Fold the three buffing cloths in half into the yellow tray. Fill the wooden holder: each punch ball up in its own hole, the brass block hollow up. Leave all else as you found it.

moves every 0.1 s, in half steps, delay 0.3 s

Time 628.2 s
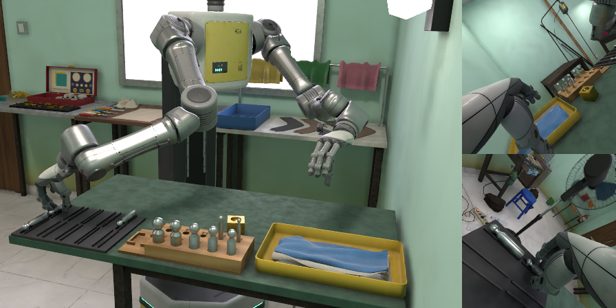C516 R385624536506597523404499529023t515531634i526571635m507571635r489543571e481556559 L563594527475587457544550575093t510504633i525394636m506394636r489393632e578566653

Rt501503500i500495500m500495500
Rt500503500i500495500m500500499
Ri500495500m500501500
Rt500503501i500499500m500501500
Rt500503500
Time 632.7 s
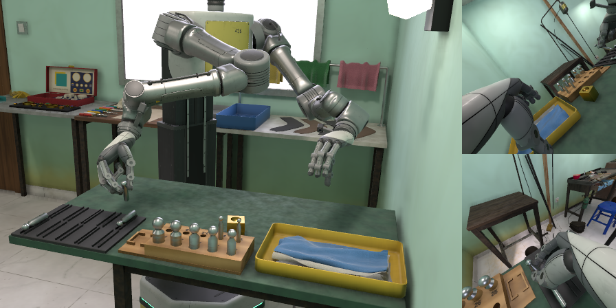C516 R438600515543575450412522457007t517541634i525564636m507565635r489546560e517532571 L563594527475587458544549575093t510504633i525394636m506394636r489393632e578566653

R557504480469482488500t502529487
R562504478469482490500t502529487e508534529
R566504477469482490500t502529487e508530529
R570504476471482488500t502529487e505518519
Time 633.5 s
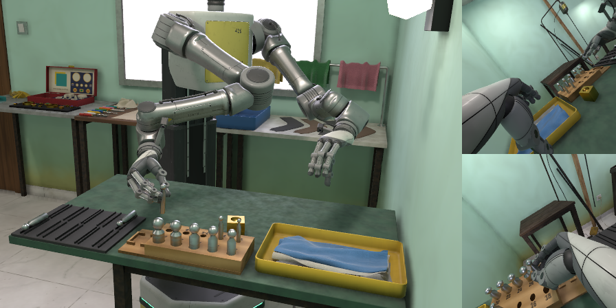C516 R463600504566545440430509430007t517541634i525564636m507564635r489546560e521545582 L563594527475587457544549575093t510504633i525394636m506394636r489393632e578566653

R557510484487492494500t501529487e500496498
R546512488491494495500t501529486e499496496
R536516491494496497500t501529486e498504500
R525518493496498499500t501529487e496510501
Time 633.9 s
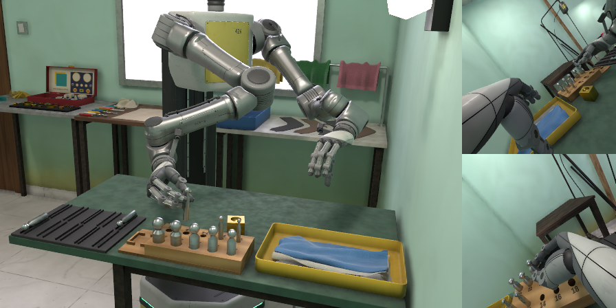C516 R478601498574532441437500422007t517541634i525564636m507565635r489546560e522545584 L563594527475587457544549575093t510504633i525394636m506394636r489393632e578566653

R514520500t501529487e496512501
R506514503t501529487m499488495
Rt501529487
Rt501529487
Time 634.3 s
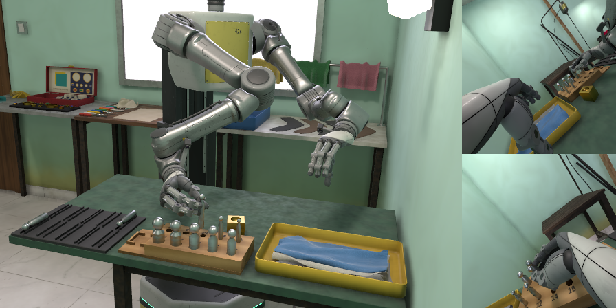C516 R486605496576527441440498420007t517541634i526564636m507565635r489546560e522545584 L563594527475587458544549575093t510504633i525394636m506394636r489393632e578567653

Rt501529487
Rt501529487
Rt501529487
Rt501529487
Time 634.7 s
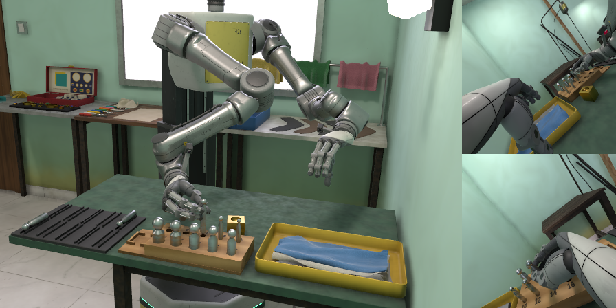C516 R487607496576527441440498420007t517541634i526564636m507564635r489546560e521546584 L563594527475587457544549575093t510504633i525394636m506394636r489393632e578567653

Rt501529487
Rt501529487
Rt500529487
Rt500529487
R500498502502498498500t500529487
R500500502t500529487
R500502500503500496500t500529487
R500502502502500498500t500529487
R500502502t500529487
R499504504t500529487
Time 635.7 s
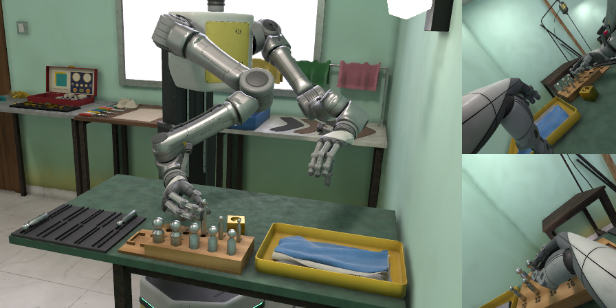C516 R487608495577527442440499420007t517541634i526564636m507564635r489546560e521546583 L563594527475587457544549575093t510504633i525394636m506394636r489393632e578567653

R500506502t500529487
R500508502t500529487
R500508502t500529487
R499508504t500529487
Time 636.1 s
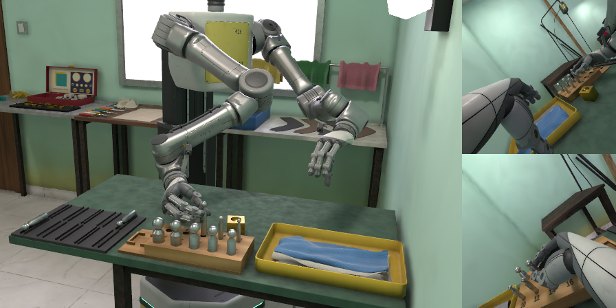C516 R487609495577528443440500420007t517541634i526564636m507564635r489546560e521547583 L563594527475587457544549575093t510504633i525394636m506394636r489393632e578567653

R499508504t500529487
R499508504t500529487
R500508502t500529487
R500506502t500529487
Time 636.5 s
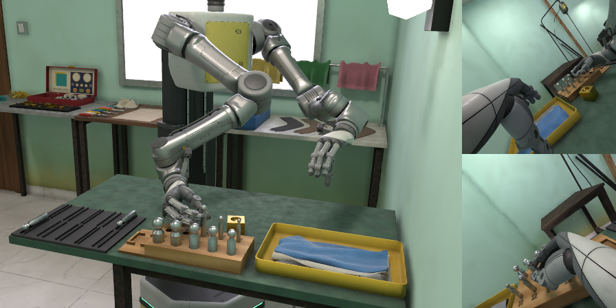C516 R487611495577528443440500420007t517541634i526564636m507564635r489546560e520548583 L563594527475587458544549575093t510504633i525394636m506394636r489393632e578567653

Rt500529487
Rt500529487
Rt499529487
Rt499529487
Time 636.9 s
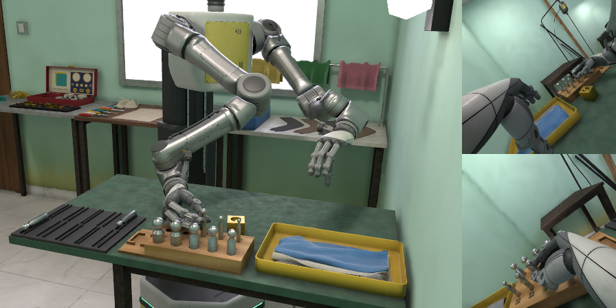C516 R486613495577528443440500420007t517541634i526564636m507564635r489546560e519550584 L563594527475587458544549575093t510504633i525394636m506394636r489393632e578567653

Rt499517494i498491497m500493497
Rt500502500i500499500m500499500
Rt500499500i500501500m500501500
hold
Rt500500499i500501500m500501500
Ri500501500m500501500
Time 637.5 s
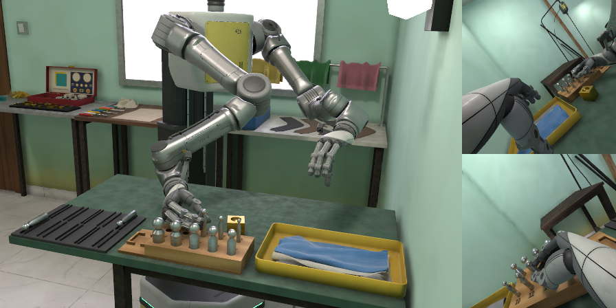C516 R486613495577528443440500420010t517539635i526565636m507565635r489546560e519550584 L563594527475587458544549575093t510504633i525394636m506394636r489393632e578567653

Rt499497500i500505500m500505500
Rt499492500i500507500m500508500r500498505
Ri500505500m500506500r500497507
Rm500502500r500498508
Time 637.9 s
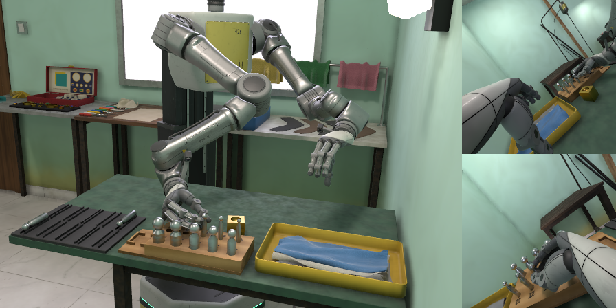C516 R486613495577528443440500420012t517538634i526566636m507567635r489546560e519550584 L563594527475587457544549575093t510504633i525394636m506394636r489393632e578567653

Rm500499500r500499506
Rt500499500r500500504
hold
hold
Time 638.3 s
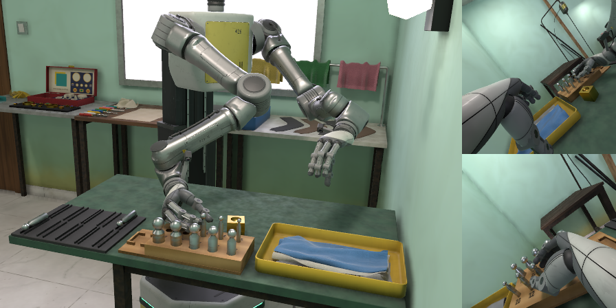C516 R487613495577528443440500420026t515531634i526572636m507573635r489543567e519550584 L563594527475587457544549575093t510504633i525394636m506394636r489393632e578567653

R490492511500502500500r500500501
R481484518502502500500e501492496
R470476526504502501500e503486494
R461470531506502501500e501486492
R453470534512506504500e505480493
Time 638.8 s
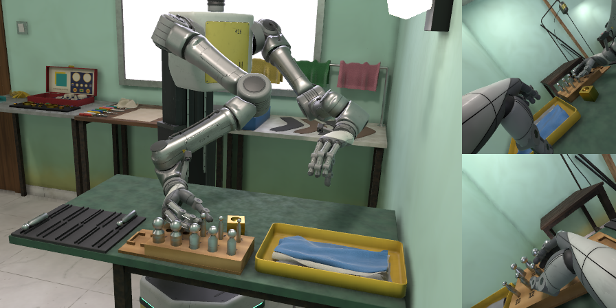C516 R486613496577528442440500420026t515530634i526572636m507572635r489543571e519550584 L563594527475587458544549575093t510504633i525394636m506394636r489393632e578567653

R449472531517510506500e508470489
R454474528523514509500e512456488
R460476523527516510500
R469478518531518510500
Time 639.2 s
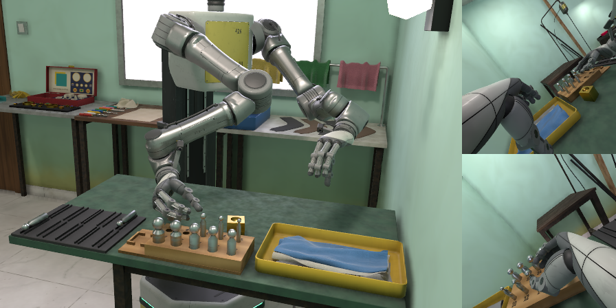C516 R478608501575532442438504422026t515530634i526572636m507572635r489543571e520547583 L563594527475587458544549575093t510504633i525394636m506394636r489393632e578566653

R474482514533518511500
R478484511531518510500
R482486510531518512500
R485486508533518513500
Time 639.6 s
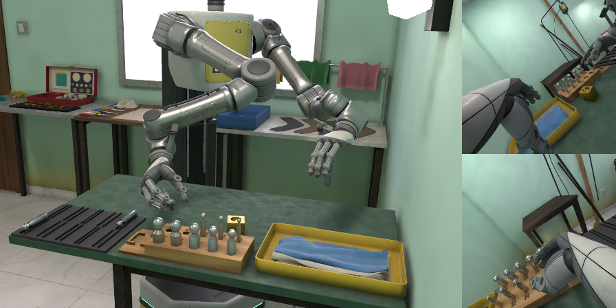C516 R469604506566546441429513431026t515530634i526572636m507572635r489543571e523537580 L563594527475587458544549575093t510504633i525394636m506394636r489393632e577566653

R485486508533518513500e499412480
R485488508533518511500e491406475
R485490508533518511500e484404471
R485490506533518513500
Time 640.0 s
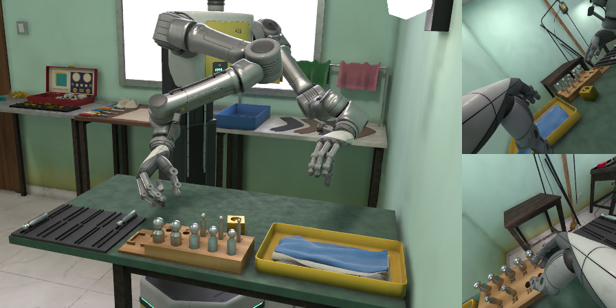C516 R465603508555563445419522445026t515530634i526572636m507572635r489543571e525522578 L563594527475587457544549575093t510504633i525394636m506394636r489393632e577566653

R483492508533518513500e470406472
R482492510533518513500e462414470
R481492509533518511500e474444482
R481492505531518512500e500488502
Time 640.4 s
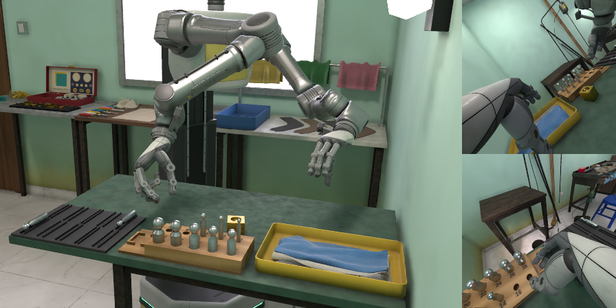C516 R461602510543578454412526461026t515530634i526572636m507572635r489543571e522504572 L563594527475587457544549575093t510504633i525394636m506394636r489393632e577566653

R479496505531518512500e516522512
R479496505531518512500
R477498507531518512500
R479502507530518514500
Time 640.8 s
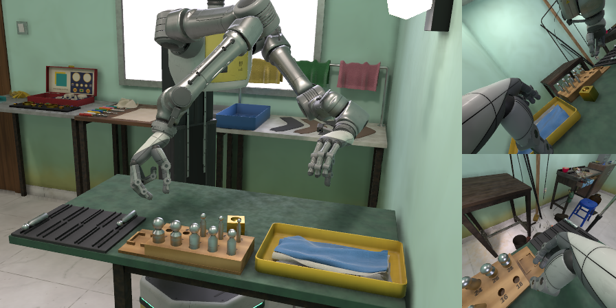C516 R457601512533589469406527479026t515530634i526572636m507572635r489543571e518494570 L562594527475587457544549575093t510504633i525394636m506394636r489393632e578566653

R481502507531518512500
R481504509531518512500
R479504509531518510500
R477506509529518510500e477540479
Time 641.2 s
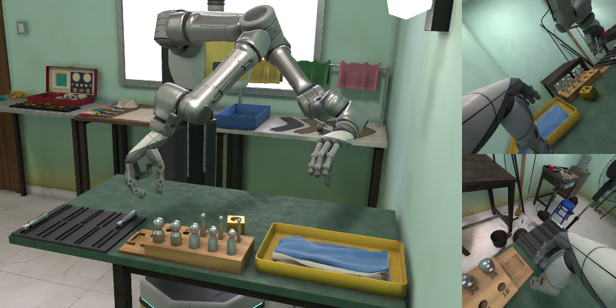C516 R452602514522596486402522497026t515530634i526572636m507572635r489543571e522504572 L563594527475587457544549575093t510504633i525394636m506394636r489393632e577566653

R475508509527516510500
R470512512527516510500e469550477
R468512514525514508500e466564481
R461522519521512507500e466572485
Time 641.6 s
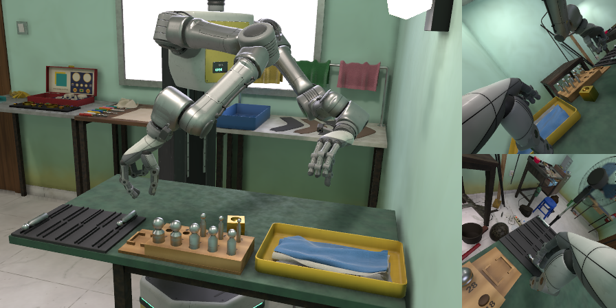C516 R447603516514599505402513514026t515530634i526572636m507572635r489543571e520514570 L563594527475587457544549575093t510504633i525394636m506394636r489393632e578567653

R459534520518510504500e465580491
R465544517512508504500e466578495
R476548515506504501500e470560496
R487548508e478544499
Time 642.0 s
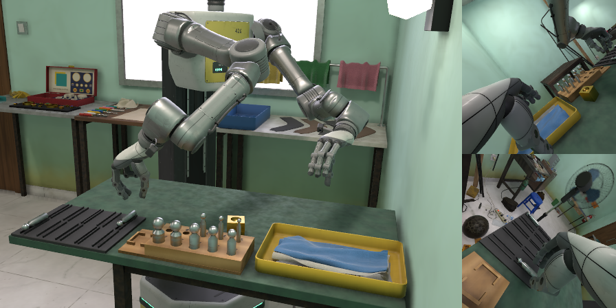C516 R440606519509597521403503525026t515530634i526572636m507572635r489543571e514526566 L563594527475587457544550575093t510504633i525394636m506394636r489393632e578566653

R495544505500500500500e482534499
R499536504
R502530502
R500524502
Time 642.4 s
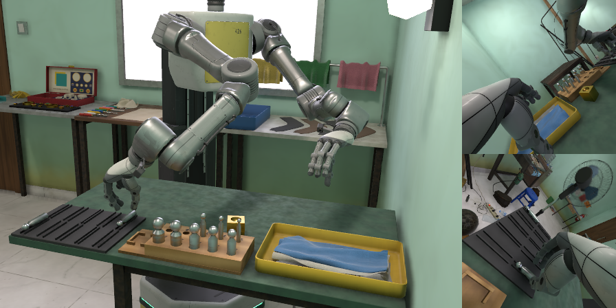C516 R435616522508596526404500529026t515530634i526572636m507572635r489543571e508538566 L563594527475587457544549575093t510504633i525394636m506394636r489393632e578567653

R500518502
R499508504
hold
hold
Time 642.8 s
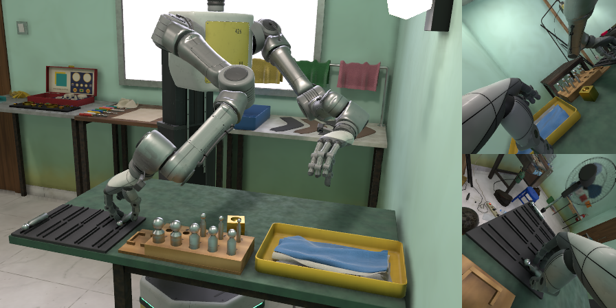C516 R435623522508596527404499529026t515530634i526572636m507572635r489543571e506543566 L563594527475587457544549575093t510504633i525394636m506394636r489393632e578567653

hold
Rt500503500i500495500m500496500
Rt501504500i500494500m500495500
Ri500494500m500495500
Rt501504500i500493499m500495500
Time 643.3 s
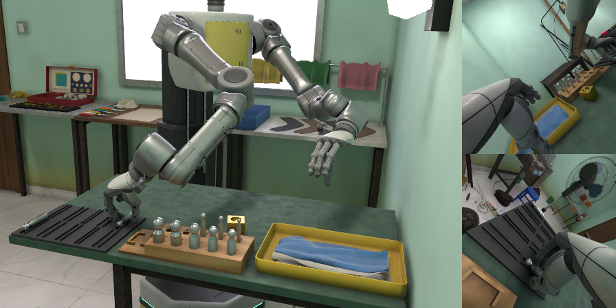C516 R435624522507596526404499529026t515530634i526571636m507572635r489543571e506544566 L563594527475587457544549575093t510504633i525394636m506394636r489393632e578567653

Ri500493500m500495500
Rt500503500i500498499m500500499
Rt500503500m500501499
Rt500506498i499494498m500495498
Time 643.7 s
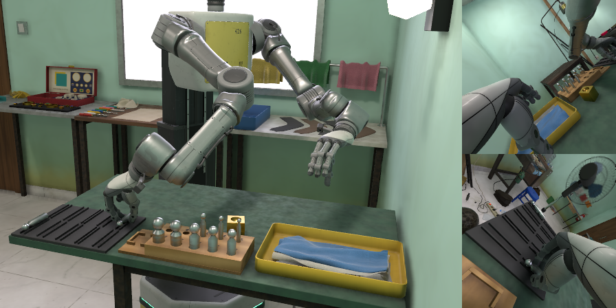C516 R434624522507596526404499529015t516535634i526566636m507566636r489543571e506544566 L562594527475587457544549575093t510504633i525394636m506394636r489393632e578566653

Rt501517494i498487496m499488496r500500497
Rt503527488i497480493m499483493
Rt503530486i497481492m499483492r500500497
Rt503530487r500500497
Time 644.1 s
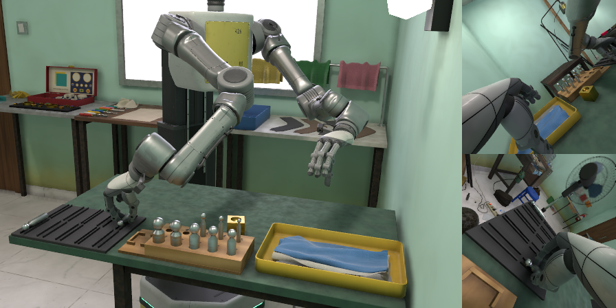C516 R435624522507596526404499529012t516537634i526565636m507566635r489543571e506544566 L563594527475587457544549575093t510504633i525394636m506394636r489393632e578566653

Rt503529487i496482493r500500497
Rt503529487r500500497
Rt503529487r500501497
R504496501t503529487r500501497
